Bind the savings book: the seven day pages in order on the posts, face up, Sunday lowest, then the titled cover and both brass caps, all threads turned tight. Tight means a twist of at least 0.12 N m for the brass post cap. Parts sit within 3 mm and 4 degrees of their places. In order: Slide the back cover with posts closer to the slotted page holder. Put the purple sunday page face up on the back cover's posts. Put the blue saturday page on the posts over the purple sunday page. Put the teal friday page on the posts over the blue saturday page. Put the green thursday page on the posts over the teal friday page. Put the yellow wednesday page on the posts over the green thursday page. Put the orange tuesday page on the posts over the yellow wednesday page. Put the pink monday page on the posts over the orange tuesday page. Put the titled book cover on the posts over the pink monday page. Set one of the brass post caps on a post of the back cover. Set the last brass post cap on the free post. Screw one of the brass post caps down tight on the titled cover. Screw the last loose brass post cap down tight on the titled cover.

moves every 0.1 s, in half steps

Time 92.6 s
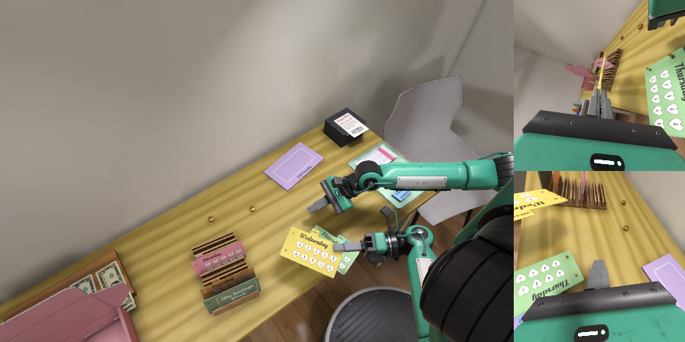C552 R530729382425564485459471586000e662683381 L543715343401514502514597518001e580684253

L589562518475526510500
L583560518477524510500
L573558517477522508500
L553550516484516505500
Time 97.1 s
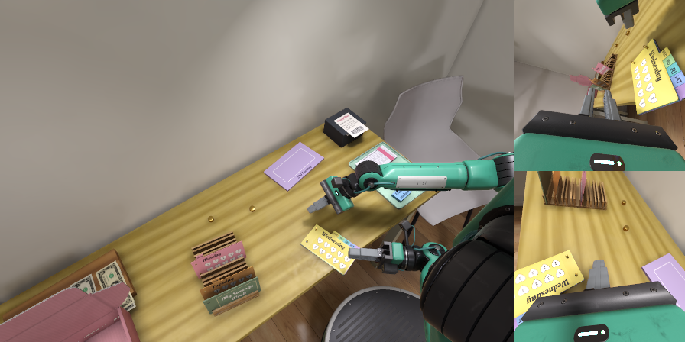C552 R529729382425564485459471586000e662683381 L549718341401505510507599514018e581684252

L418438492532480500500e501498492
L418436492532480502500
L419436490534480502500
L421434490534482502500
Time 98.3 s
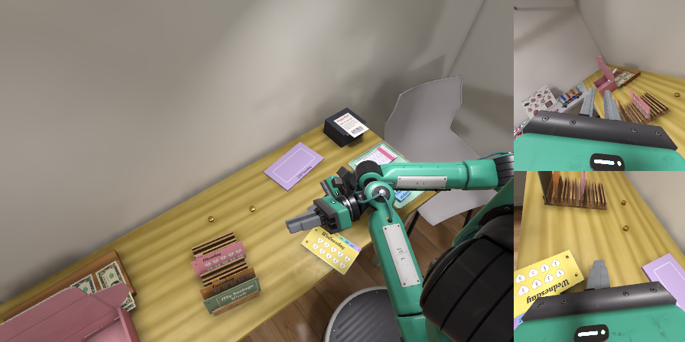C552 R530729383425564485459471586000e663683381 L507668337405507470481563575018e578687264

L454512493530480496500
L456552497531482492500
L456576497531482490500
L456588497533482490500
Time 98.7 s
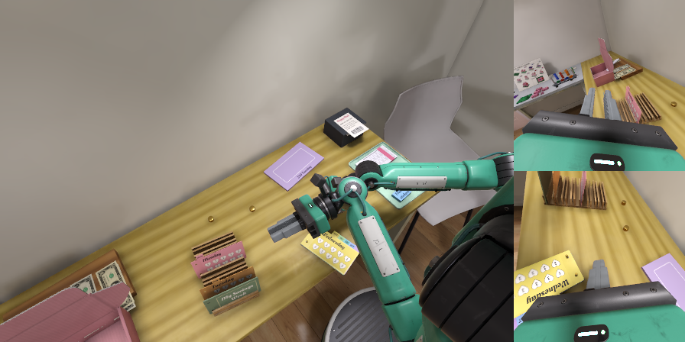C552 R530729382425564485459471586000e663683381 L496680336411521459472545585018e576687272

L456592499533484490500
L456594497531484488500
L460594497531484488500
L466592498529486490500e471504512
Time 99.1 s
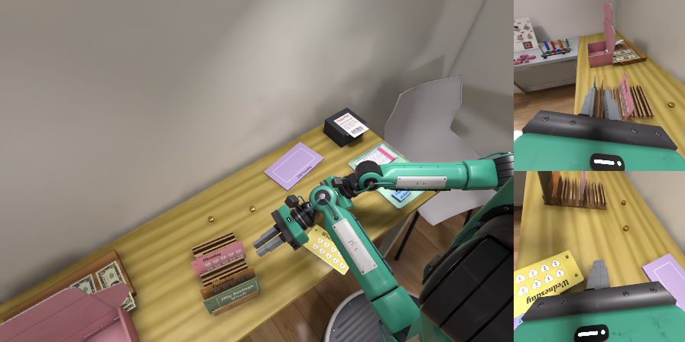C552 R530729382425564485459471586000e663683381 L487702336419538455463526589018e574687277

L476588494521490491500e470504502
L485578491512492495500e484502499
L497562492508496497500
L503542492
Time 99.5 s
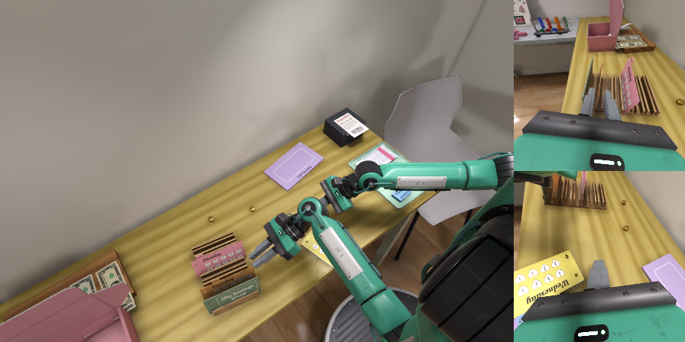C552 R529729382425564485459471586000e663683381 L484716334423544454459520589018e570688277

L504522494
hold
hold
hold
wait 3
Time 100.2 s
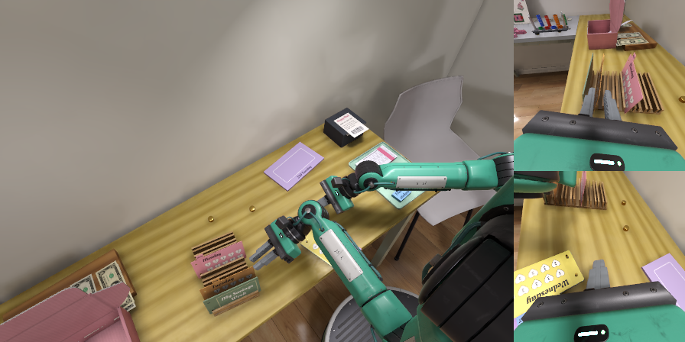C552 R530729382425564485459471586000e663683381 L484719334423545455459520589018e570688276

L496508494
L489516489
L481522487
L477522484
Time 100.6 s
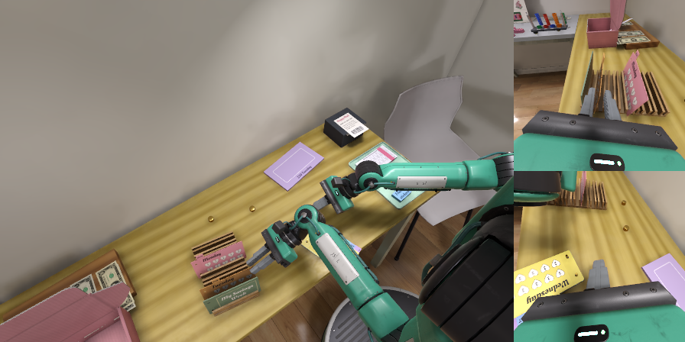C552 R530729382425564485459471586000e663683381 L481723332423545455459520589018e569688276

L479516484
L483510487
hold
hold
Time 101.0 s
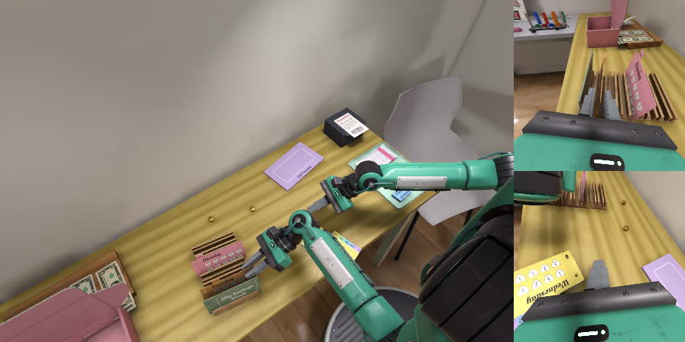C552 R529729382425564485459471586000e663683381 L478725330423545455459520589018e566688274

L502498500500500500482
hold
hold
hold
hold
